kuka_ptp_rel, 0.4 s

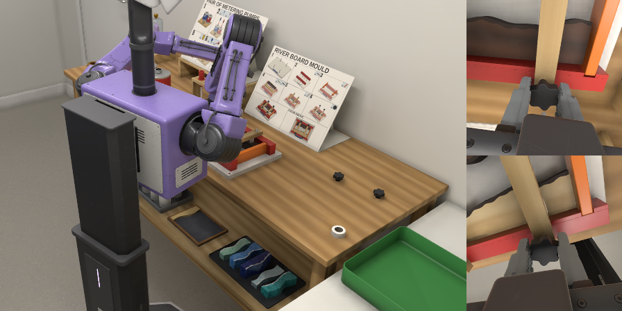R joints 152 -6 41 116 -9 -47 88, 367 -4 97, 0 0 -100, -34 -94 0, 34. L joints 107 21 65 76 -42 -91 -120, 577 94 97, 0 0 -100, 29 96 0, 34. Torso joints 746. Base. Camera -836 -976 958, 69 52 -51, 62 -79 4

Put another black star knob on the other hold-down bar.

R: PTP_REL {A1 0.41, A2 -0.22, A3 -0.16, A4 -0.16, A5 1.09, A6 -0.29, A7 24.02}
R: GRIP(0.0)
L: PTP_REL {A1 -2.97, A2 1.03, A3 4.82, A4 0.04, A5 -2.21, A6 -3.82, A7 -23.93}
L: GRIP(23.9)
